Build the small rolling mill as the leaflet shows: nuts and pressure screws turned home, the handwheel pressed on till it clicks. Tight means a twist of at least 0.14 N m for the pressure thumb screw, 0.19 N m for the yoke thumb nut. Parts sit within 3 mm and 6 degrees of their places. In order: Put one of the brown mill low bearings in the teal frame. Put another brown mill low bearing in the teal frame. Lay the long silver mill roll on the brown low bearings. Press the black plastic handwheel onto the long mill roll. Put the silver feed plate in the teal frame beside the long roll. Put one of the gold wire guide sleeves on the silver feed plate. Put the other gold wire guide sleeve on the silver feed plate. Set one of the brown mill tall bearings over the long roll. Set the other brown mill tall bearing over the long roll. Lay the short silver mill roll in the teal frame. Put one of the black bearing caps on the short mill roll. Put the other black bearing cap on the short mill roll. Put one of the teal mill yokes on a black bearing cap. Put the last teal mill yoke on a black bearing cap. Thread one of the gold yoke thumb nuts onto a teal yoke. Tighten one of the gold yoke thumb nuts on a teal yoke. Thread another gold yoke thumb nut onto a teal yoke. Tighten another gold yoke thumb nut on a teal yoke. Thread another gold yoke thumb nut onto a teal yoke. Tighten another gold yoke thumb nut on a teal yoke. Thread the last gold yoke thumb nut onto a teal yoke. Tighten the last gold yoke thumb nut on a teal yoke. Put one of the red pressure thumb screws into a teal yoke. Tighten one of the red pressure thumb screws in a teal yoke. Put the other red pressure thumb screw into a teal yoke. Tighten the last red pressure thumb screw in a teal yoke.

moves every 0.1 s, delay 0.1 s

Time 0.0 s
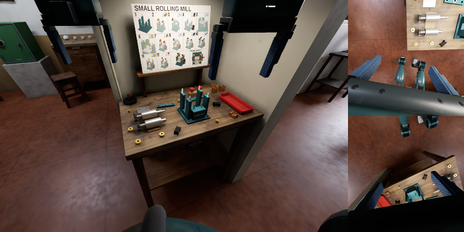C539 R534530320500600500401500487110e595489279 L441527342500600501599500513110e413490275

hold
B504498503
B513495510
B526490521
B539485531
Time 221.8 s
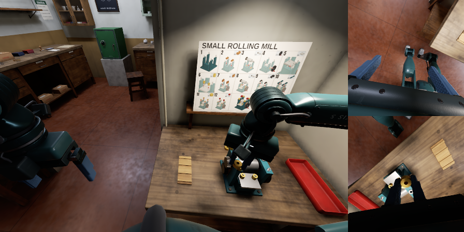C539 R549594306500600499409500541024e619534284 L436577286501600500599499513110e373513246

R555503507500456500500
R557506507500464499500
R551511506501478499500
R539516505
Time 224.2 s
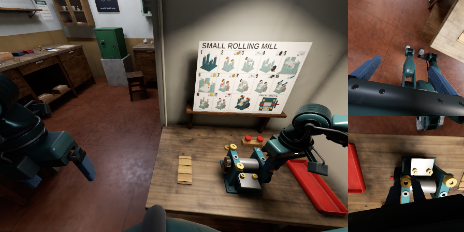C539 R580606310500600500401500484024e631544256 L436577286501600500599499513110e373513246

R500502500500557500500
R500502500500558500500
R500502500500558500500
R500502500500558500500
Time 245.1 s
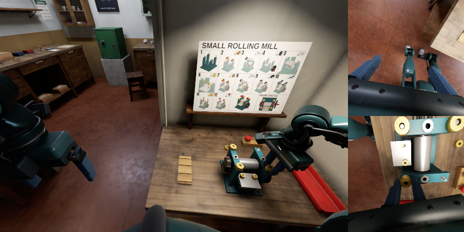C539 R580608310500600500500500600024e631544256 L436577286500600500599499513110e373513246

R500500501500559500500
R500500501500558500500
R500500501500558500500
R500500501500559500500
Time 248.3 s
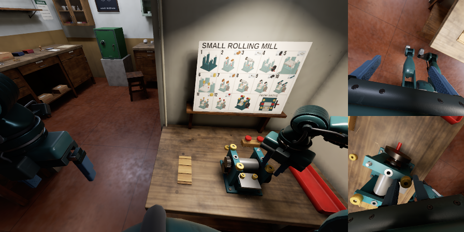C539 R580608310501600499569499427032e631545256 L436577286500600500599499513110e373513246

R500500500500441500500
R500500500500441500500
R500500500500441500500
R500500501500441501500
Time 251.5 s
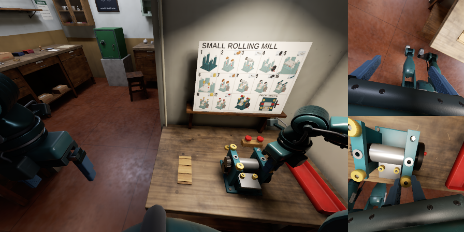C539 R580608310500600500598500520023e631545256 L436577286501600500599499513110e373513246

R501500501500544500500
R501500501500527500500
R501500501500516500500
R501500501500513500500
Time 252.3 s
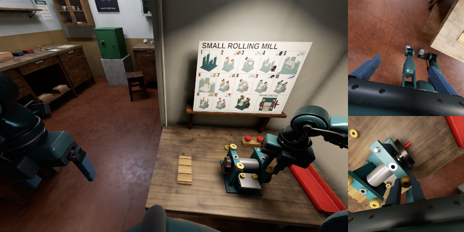C539 R580608310500600499585500448023e631545256 L436577286501600500599499513110e373513246

R501500501500513500500
R501500501500513500500
R501500501500514500500
R501500501500514499500
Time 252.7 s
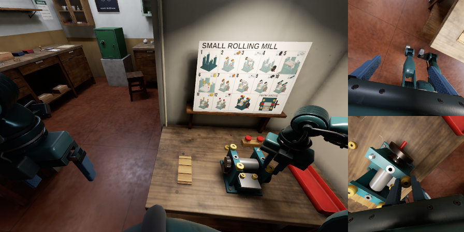C539 R580608310500600499573500432023e631545256 L436577286501600500599499513110e373513246

R501500501500513499500
R501500501500513500500
R501500501500514500500
R501500501500514499500
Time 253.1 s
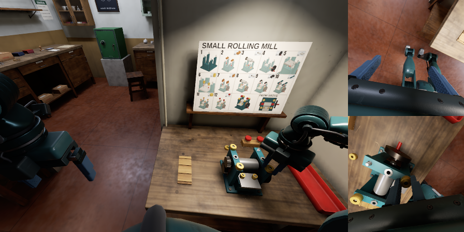C539 R580608310500600499559500419023e631545256 L436577286501600500599499513110e373513246

R501500501500514499500
R501500501500513499500
R501500501500513499500
R501500501500514499500
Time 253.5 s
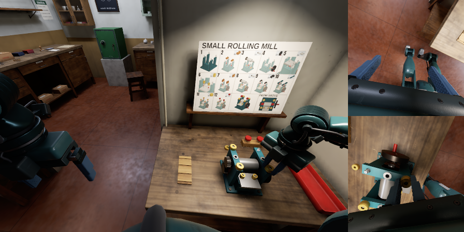C539 R580608310500600499541499409023e631545256 L436577286501600500599499513110e373513246

R501500501500514500500
R501500501500514500500
R501500501500514499500
R501500501500514499500
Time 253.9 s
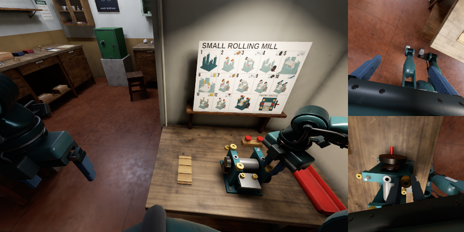C539 R580608310500600499522499403023e631545256 L436577286501600500599499513110e373513246

R501500501500511500500
R500500501500508500500
R500500500500499500500
hold
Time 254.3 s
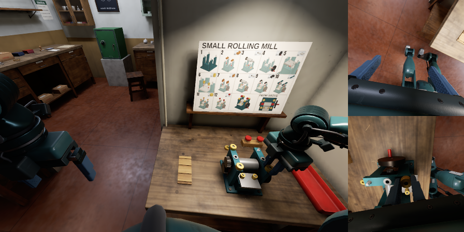C539 R580608310500600499510499401023e631545256 L436577286500600500599499513110e373513246

hold
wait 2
R500500500500499500510
hold
hold
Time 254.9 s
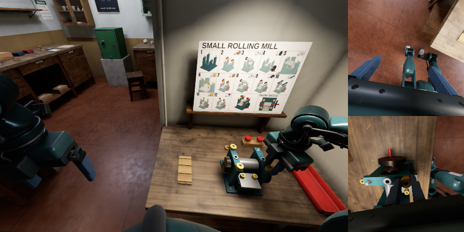C539 R580608310500600499512499401023e631545256 L436577286500600500599499513110e373513246

hold
R500498500
R500488500
R499476503500499500510
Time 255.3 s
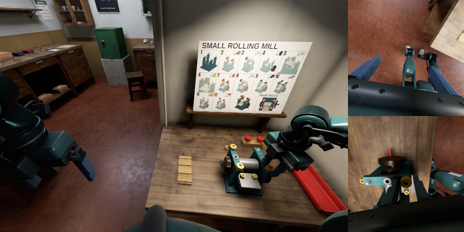C539 R580608310500600499513499401033e631545256 L436577286500600500599499513110e373513246

R495471519500495500500
R490473536500488500500
R488484543500473500500e477548548
R488494542500460500500e479521543
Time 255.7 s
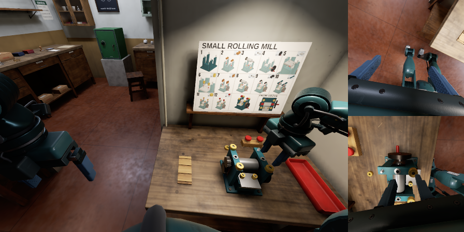C539 R578597318500600500521500402043e628555263 L436577286500600500599499513110e373513246

R489499537500453500500e483506534
R491501533501451500500e485498529
R492504530501451500500e486500524
R492505529501451500500e485504522
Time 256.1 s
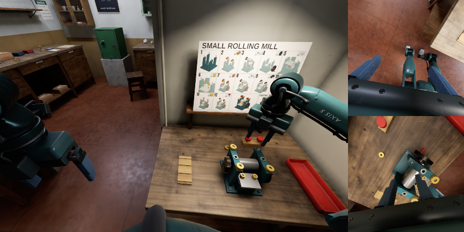C539 R574596333500600499575499434043e621560279 L436577286500600500599500513110e373513246

R492508527501451500500e485505520
R493511526501451500500
R494514524501451500500
R494517522500452500500
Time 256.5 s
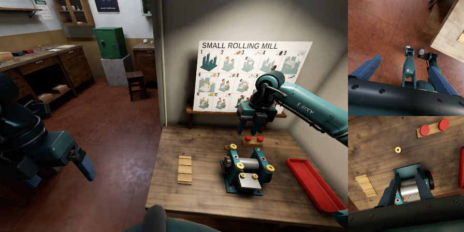C539 R571598345500600500600500499043e614562287 L436577286500600500599500513110e373512246

R494521520500451500500
R495526517501451500500
R496532515501451501500
R497537512500453501500
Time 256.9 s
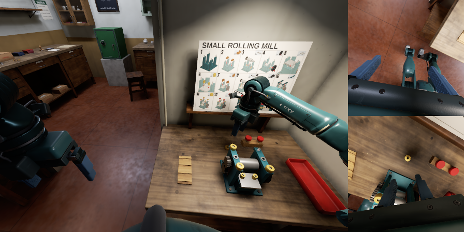C539 R568607353501600500577500564043e609564292 L436577286500600500599499513110e373512246

R498539509500465500500
R498539506501477500500
R499531503501489500500
R500523501
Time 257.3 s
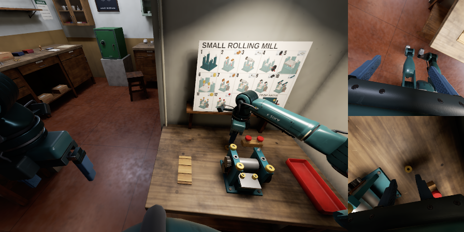C539 R567623357500600500535500594043e606568293 L436577286500600500599499513110e373512246

R500511501
hold
hold
hold
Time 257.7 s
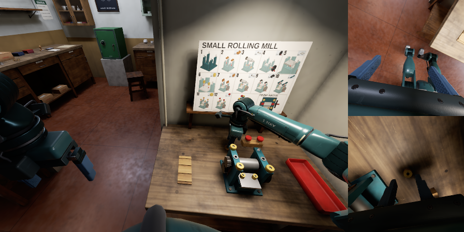C539 R567629358500600500532500595043e605570293 L436577286501600500599499513110e373512246

hold
R501510501500501500500
R502520502
R501524502500501500500
R500521502
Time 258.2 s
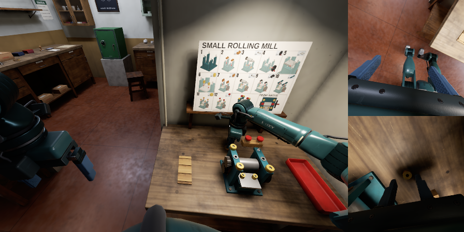C539 R567633358500600500533500595043e604572293 L436577286501600500599499513110e373512246

R500516501
R500511501
R501506501
R500503500500500500460
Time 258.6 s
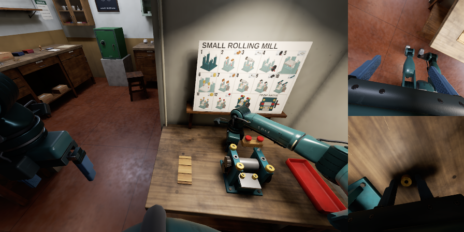C539 R567640359500600500533500594043e603574293 L436577286501600500599499513110e373512246

R500501500500500500460
R500500500500500500460
R500500500500500500467
hold
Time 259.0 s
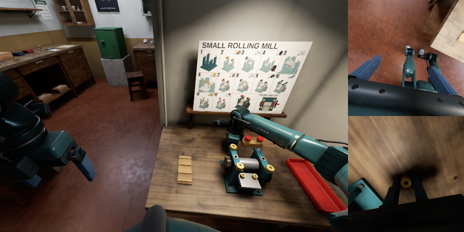C539 R568641359500600500533500594025e602575293 L436577286500600500599499513110e373512246

hold
R500498500
R500488500500499500500
R500474500500495500500
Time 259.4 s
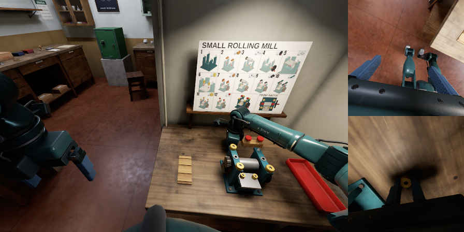C539 R568641359500600500533500594023e602575293 L436577286500600500599499513110e373512246

R501457498500482500500
R502446495500468500500
R505444491500458500500
R507449486499454500500
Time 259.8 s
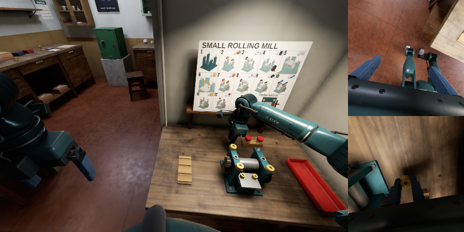C539 R568622358500600501501499600022e606568293 L436577286501600500599499513110e373512246

R510456479499452500500
R513462473499452500500
R518469464500452500500
R521477459499454500500
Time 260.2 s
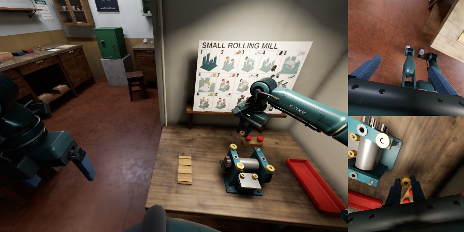C539 R573604348500600501437500578022e614559288 L436577286501600500599499513110e373512246

R521488458499461500500
R518497463499471500500
R511507477499483500500
R505513490499492500500
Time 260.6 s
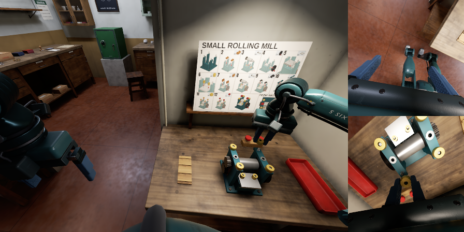C539 R581600332501600501407500537022e625552273 L436577286501600500599499513110e373513246

R501511499
hold
R500500500
hold
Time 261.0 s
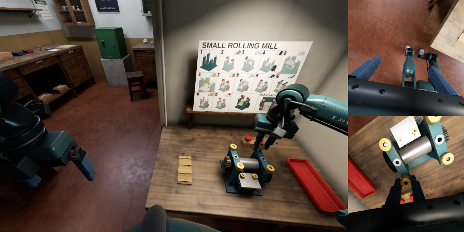C539 R582603331500600500406500533022e626552271 L436577286501600500599499513110e373512246

hold
R500501500
R500502500
R500504500
R500505500
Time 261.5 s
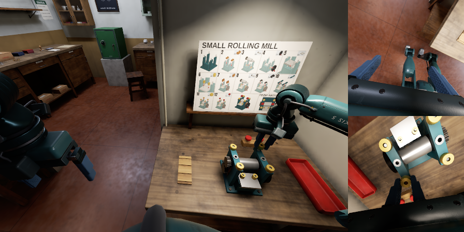C539 R582603331500600500406500533022e626552271 L436577286501600500599499513110e373512246

R500506500
R500506500
R500506500
R500504500
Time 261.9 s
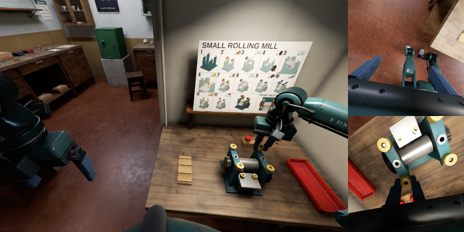C539 R582606331501600500406501533022e626553271 L436577286500600500599499513110e373512246

hold
hold
R499502500500523500500
R499502500500546500500
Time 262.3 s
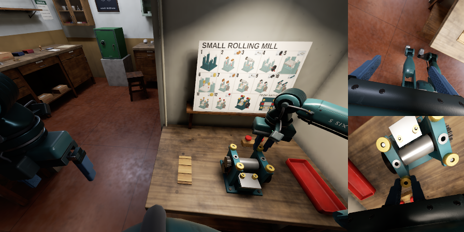C539 R582606331500600500407500536022e626553271 L436577286500600500599499513110e373512246

R499502500500557500500
R499502500500557500500
R499502499500557500500
R499502499500558501500
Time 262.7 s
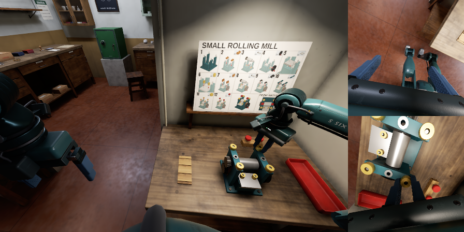C539 R582606331500600500461500592022e626553271 L436577286500600500599499513110e373513246

R499502499500559501500
R499502500500557500500
R499502500500557500500
R499502500500558501500e501496499
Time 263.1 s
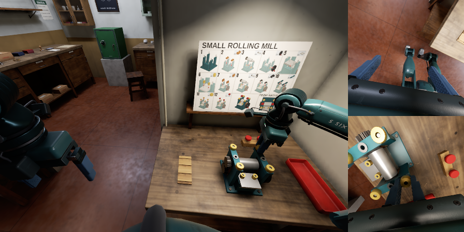C539 R582606331500600500541500591022e626554271 L436577286500600500599499513110e373513246

R499502499500559501500
R499502499500558500500
R499502500499558501500
R499502500499558501500
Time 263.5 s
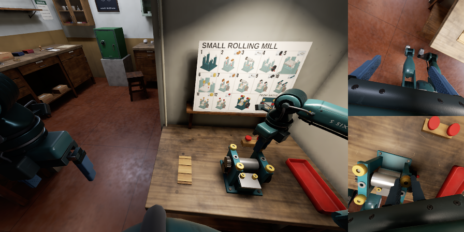C539 R582607331500600501595500531022e626553270 L436577286500600500599499513110e373513246

R499502500500558500500
R499502500500558500500
R499502500499558501500
R499502500500558501500
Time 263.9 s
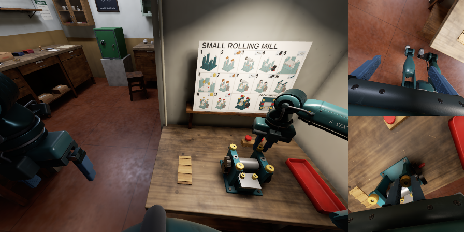C539 R582607331500600501586500450022e626553270 L436577286500600500599499513110e373513246

R499502500500557501500
R499502500500558501500
R499502500500557501500
R499502500500557501500
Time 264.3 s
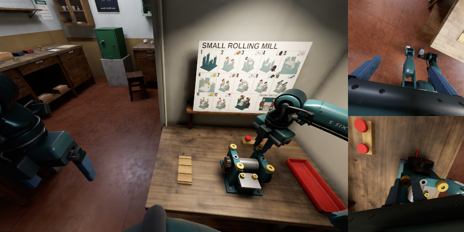C539 R582607331500600501521501402022e626554270 L436577286501600500599499513110e373513246

R499502500500558501500
R499502500500554501500
R499502500500534501500
R499502500500514501500
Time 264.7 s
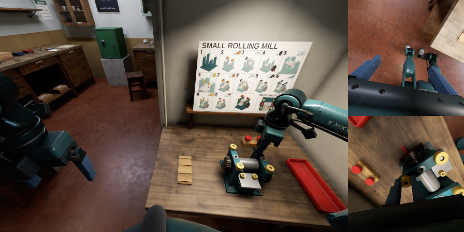C539 R582607331501600501447501415022e626555270 L436577286501600500599499513110e373513246

hold
hold
R500500500500500500500
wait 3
R500500500500500500510
hold
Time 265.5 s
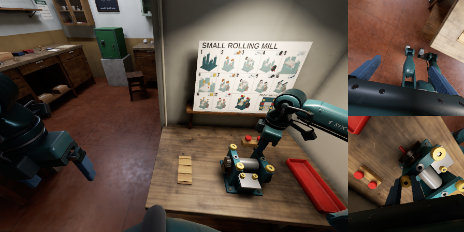C539 R582607331501600501442501418022e626555270 L436577286500600500599499513110e373513246

hold
hold
R500500500500498500500
R500501500500481500500
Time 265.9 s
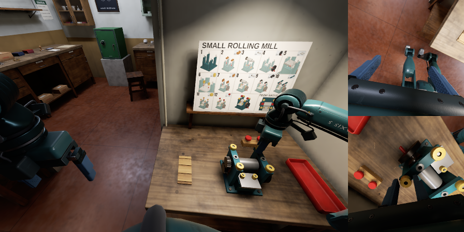C539 R582607331501600501442501418032e626555270 L436577286500600500599499513110e373513246

R499502500500459500500
R500502500500446500500
R500501500500441500500
R500500500500441500500
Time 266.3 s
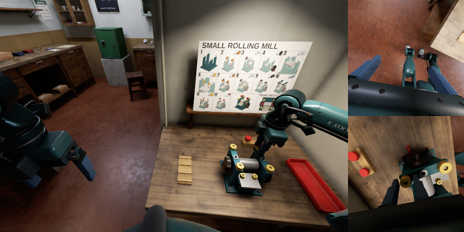C539 R582607331500600501488501401032e626555270 L436577286500600500599499513110e373513246

R500500500500441500500
R500500500500442500500
R500500500500442500500
R500500500500441500500
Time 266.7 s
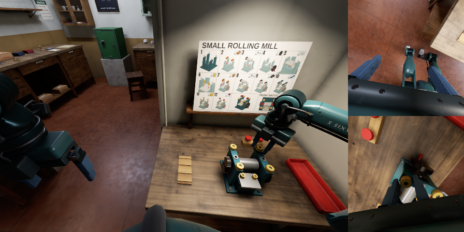C539 R582607331500600500566500425032e626555270 L436577286500600500599499513110e373513246

R500500500500442500500
R500500500501443500500
R500500500501442500500
R500500500500441500500
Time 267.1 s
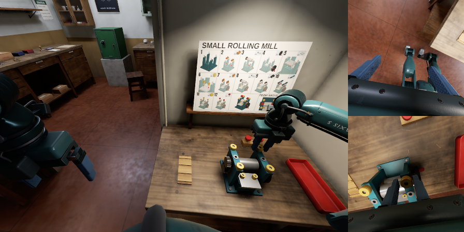C539 R582607331500600500600500500032e626555270 L436577286501600500599499513110e373513246

R500500500500442500500
R500500500500442500500e501495500
R500500500501441500500
R500499500501442500500
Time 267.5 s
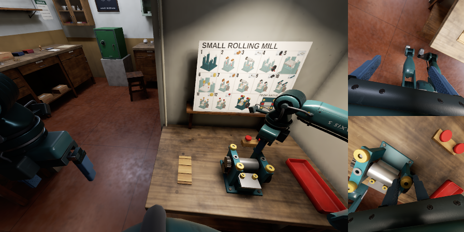C539 R582607331500600500566500575032e626554270 L436577286500600500599499513110e373512246

R500500499500442500500
R500500500500442500500
R500500500500442500500
R500500500500442500500
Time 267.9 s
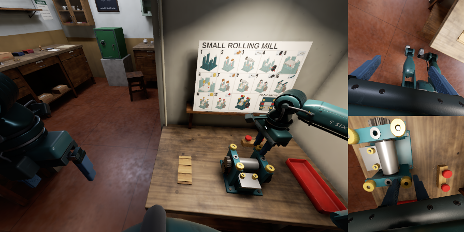C539 R582607331500600500487499599032e626553270 L436577286500600500599499513110e373512246

R500500500500442499500
R500500500500441499500
R500500500500442500500
R500500500500441500500
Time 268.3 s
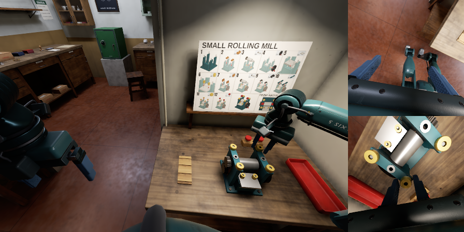C539 R582607331500600500418500557032e626554270 L436577286500600500599499513110e373512246

R500500500500444500468
R500500500500461500500
R500500500500483500500
hold
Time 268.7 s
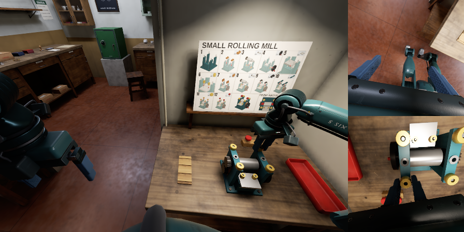C539 R582607331500600500401500486023e626554270 L436577286500600500599499513110e373512246

R499500500500501500500
R499500500500519500500
R499500500500542500500
R500500500500555500500
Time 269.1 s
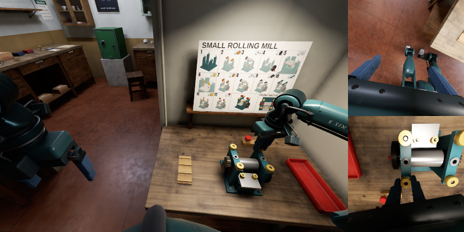C539 R582607331500600500400500492022e626554270 L436577286500600500599500513110e373512246

R500500500500558500500
R500500500500558500500e501497499
R500500500500558500500
R500500500500559500500
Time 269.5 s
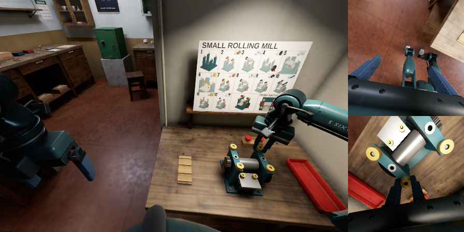C539 R582607331500600500426500568022e626554270 L436577286500600500599499513110e373512246

R500500500500558500500
R500500500500559500500
R500501500500558501500
R500501500500558501500
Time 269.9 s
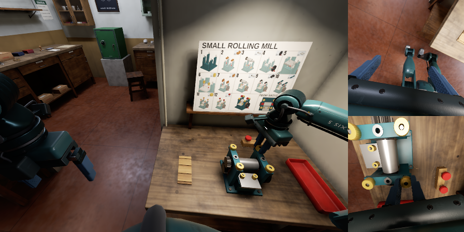C539 R582607331500600500502500600022e626554270 L436577286500600500599499513110e373513246

R500501500500558500500
R500501500500558500500
R500501500500559500500
R500501500500558500500
